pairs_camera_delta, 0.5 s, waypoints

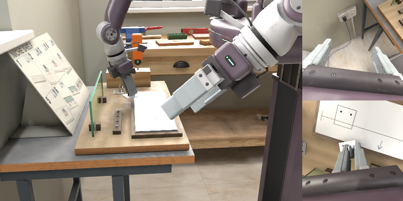R -71 -35 1060, 30 81 50, 52 30 -80, 15. L 56 7 487, -69 60 42, 48 -7 88, 94. Base. Camera 1190, -1 -94 -34

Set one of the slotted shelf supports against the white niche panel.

R: position x=+19 y=-11 z=+16 rotation rx=-1.0 ry=+38.5 rz=+13.2 grip=-15 | L: position x=+0 y=+0 z=+0
